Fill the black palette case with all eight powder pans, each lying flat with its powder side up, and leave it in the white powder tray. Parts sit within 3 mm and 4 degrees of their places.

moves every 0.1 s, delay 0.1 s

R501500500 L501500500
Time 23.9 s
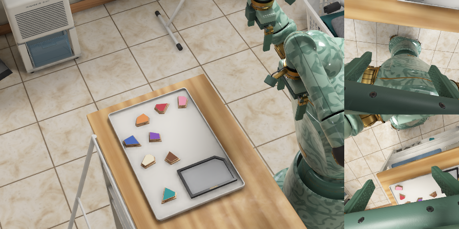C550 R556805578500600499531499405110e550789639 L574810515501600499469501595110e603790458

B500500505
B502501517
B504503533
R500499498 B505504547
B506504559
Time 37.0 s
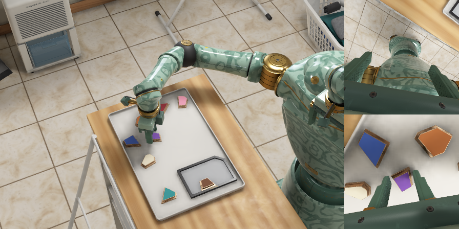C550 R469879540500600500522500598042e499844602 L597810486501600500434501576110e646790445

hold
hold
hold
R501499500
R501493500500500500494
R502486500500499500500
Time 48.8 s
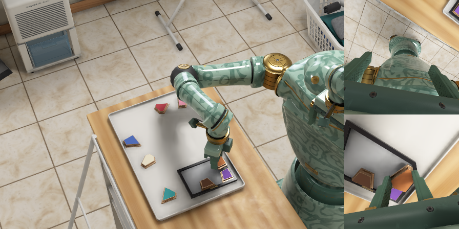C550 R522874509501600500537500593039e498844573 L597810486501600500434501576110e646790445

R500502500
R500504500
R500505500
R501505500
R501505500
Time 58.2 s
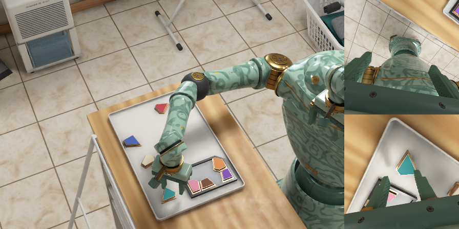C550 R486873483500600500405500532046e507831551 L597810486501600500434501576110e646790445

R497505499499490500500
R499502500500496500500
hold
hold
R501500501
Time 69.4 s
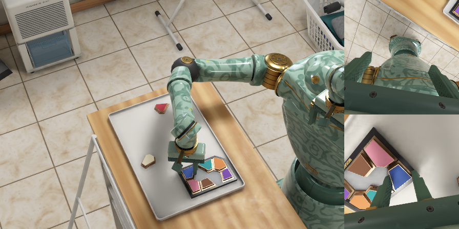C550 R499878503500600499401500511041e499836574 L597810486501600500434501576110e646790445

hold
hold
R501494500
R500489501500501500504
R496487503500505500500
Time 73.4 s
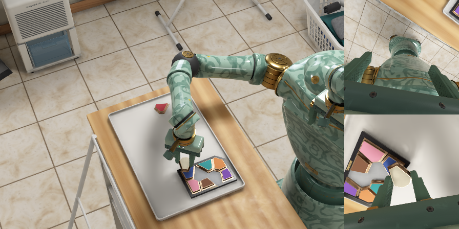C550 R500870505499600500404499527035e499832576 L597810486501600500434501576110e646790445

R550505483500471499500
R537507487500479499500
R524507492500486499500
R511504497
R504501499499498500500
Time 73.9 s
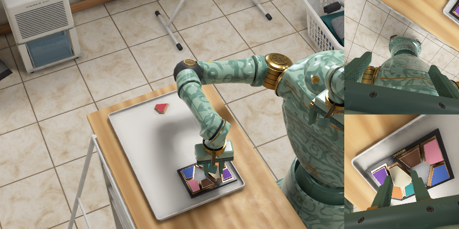C550 R520873498500600500401500486035e501832567 L597810486501600500434501576110e646790445

R501500500
hold
hold
R500501500
R500503499500500499500
R500505499
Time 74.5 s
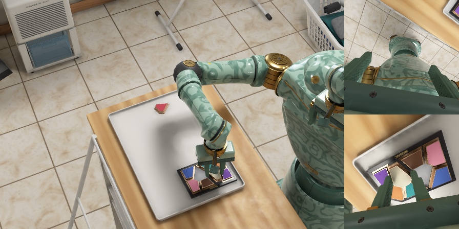C550 R520874498500600499401500485035e501833566 L597810486501600500434501576110e646790445

R500505499
R501505500
R501504501
hold
hold
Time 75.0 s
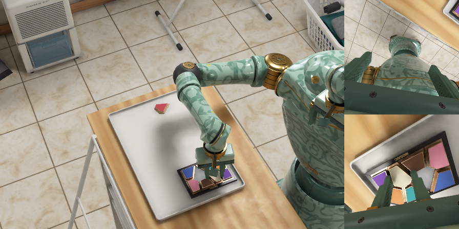C550 R520877498500600499401500485035e501835566 L597810486501600500434501576110e646790445

R500500500501500500510
R500500500501500500506
R500500500500500500500
hold
hold
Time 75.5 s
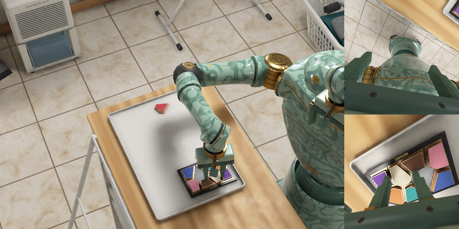C550 R520877498500600500401500485040e501834566 L597810486501600500434501576110e646790445

hold
R501495501
R500489502500501500505
R497488507500505500500
R492490515500510500500
R484492529500518500500
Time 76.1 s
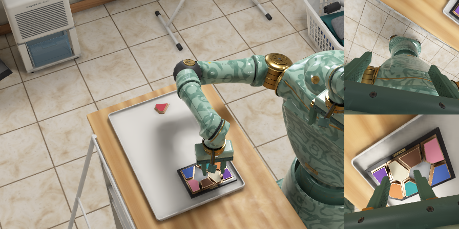C550 R519873500500600500400500490046e501833567 L597810486501600500434501576110e646790445

R477493541500525500500
R474495549500529500500
R472496553501532500500
R471498554501534500500
R471499554501535500500
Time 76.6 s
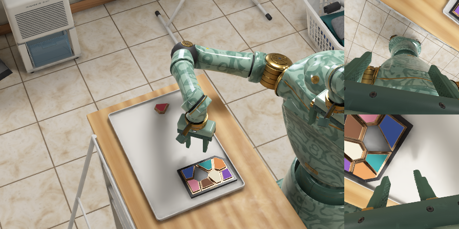C550 R505870523500600499408501540046e499834590 L597810486501600500434501576110e646790445

R470500554501535500500
R470500554501534500500
R471501553501534500500
R471503553501534500500
R472504550501532500500
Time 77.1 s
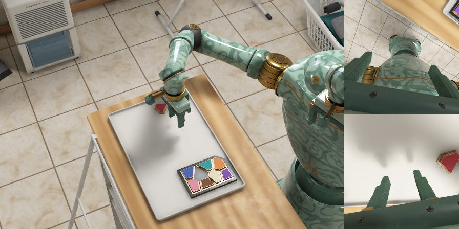C550 R489871552501600499451501587046e504839616 L597810486501600500434501576110e646790445

R474506546501528500500
R481507534501521500500
R488507522501514500500
R495504511501507501500
hold
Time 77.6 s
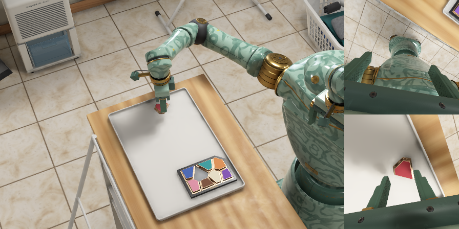C550 R478875571501600500490501599046e511843629 L597810486501600500434501576110e646790445

R500499500
R500499500500500500500
R500501500
R500504500
R501508500
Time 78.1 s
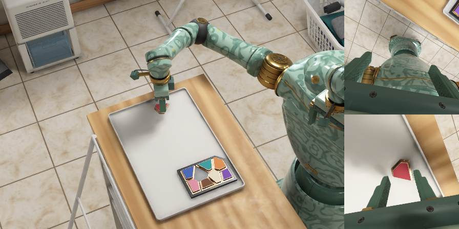C550 R478875571501600500490500600046e511844630 L597810486501600500434501576110e646790445

R501509500500500501500
R500507500
R500504500
R501501501500500500484
R501500501
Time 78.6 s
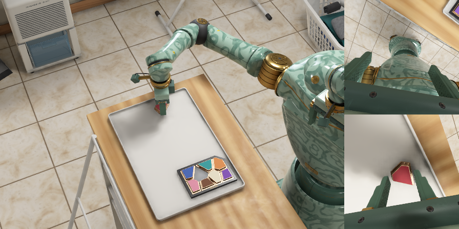C550 R478879571500600500490500600046e512845631 L597810486501600500434501576110e646790445

hold
hold
R500498500
R500493500500500500494
R501487499
R503485494500496500500
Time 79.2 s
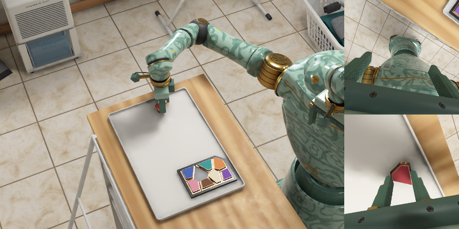C550 R478877571500600500490500600034e512845630 L597810486501600500434501576110e646790445

R506487487500491500500
R512490474500485500500
R518491462500480500500
R521493454500475500500
R523495451499472500500
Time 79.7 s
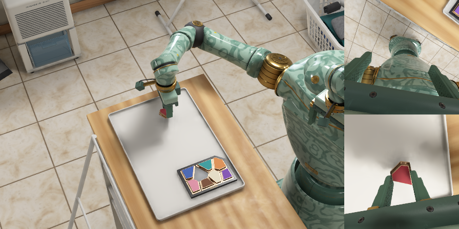C550 R484871557500600500465500594034e507841623 L597810486501600499434501576110e646790445

R523497450499471500500
R523499450500471500500
R523499449500471500500
R523500449499472500500
R523501449499471500500
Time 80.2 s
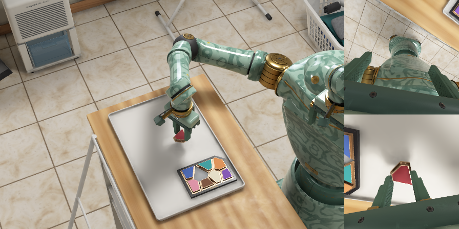C550 R496870530499600501422499562034e500836601 L597810486501600499434501576110e646790445

R523502450499472500500
R522504452499474500500
R519505457499477500500
R514505468499482500500
R509506480499488500500
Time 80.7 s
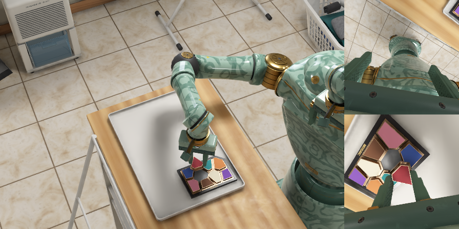C550 R508872505499600500402499519034e499833576 L597810486501600499434501576110e646790445

R505504491
R501501497
hold
R500499500500499500500
hold
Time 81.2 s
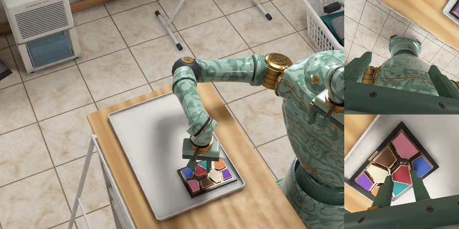C550 R510874501499600499401499512034e500834571 L597810486501600500434501576110e646790445

R501499501500500500500
R501500501
R501501501
R501503500500500499500
R500504500
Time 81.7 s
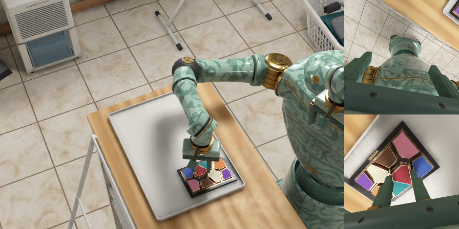C550 R510874501500600500401500511034e500834571 L597810486501600500434501576110e646790445

R500505500
R501505501
R501504501
hold
R500500500
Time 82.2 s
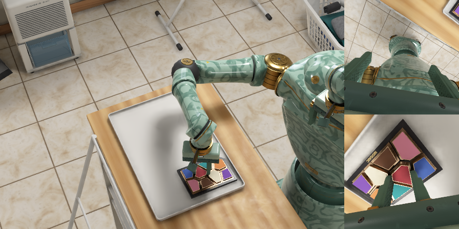C550 R510877501500600500401500511034e499836571 L597810486501600500434501576110e646790445

hold
hold
R500500500500500500510
R500500500500500500506
hold
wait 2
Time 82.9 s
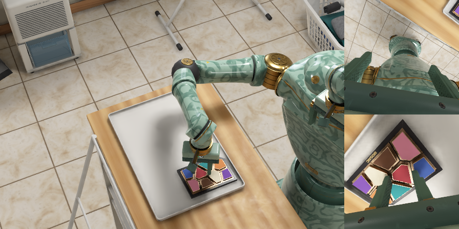C550 R510877501500600500401500512039e499836571 L597810486501600500434501576110e646790445

hold
R501494500
R501489500500500500540
R501485500499500500540
R502481500500500500538
R506472498
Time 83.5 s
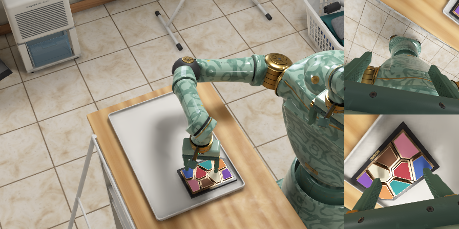C550 R510872501500600499401501512092e500833571 L597810486501600500434501576110e646790445

R510464496
R514458494
R516456493
R517458492
R517462492
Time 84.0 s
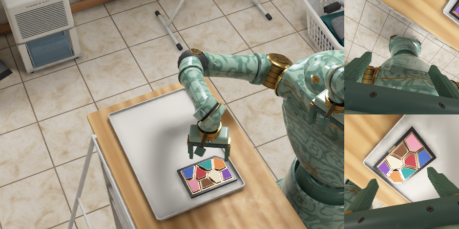C550 R516851498501600500401501512094e505821567 L597810486501600500434501576110e646790445

R514471494
R509481496
R504491499
R501497500
hold
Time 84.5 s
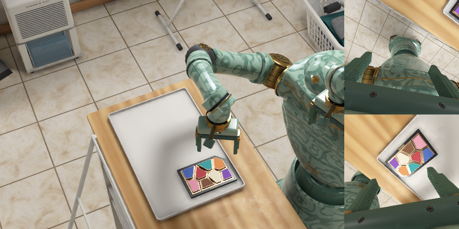C550 R521840496501600500401501512094e511811562 L597810486501600500434501576110e646790445

hold
hold
hold
hold
hold
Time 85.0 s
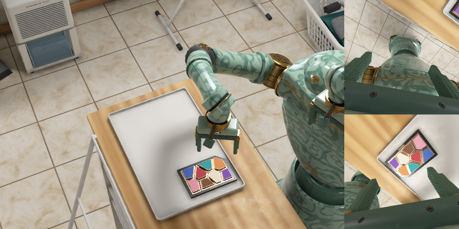C550 R521840496501600500401501512094e511811562 L597810486501600500434501576110e646790445

hold
hold
hold
hold
hold
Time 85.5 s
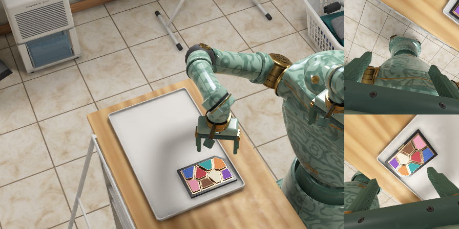C550 R521840496501600500401501512094e511811562 L597810486501600500434501576110e646790445

done
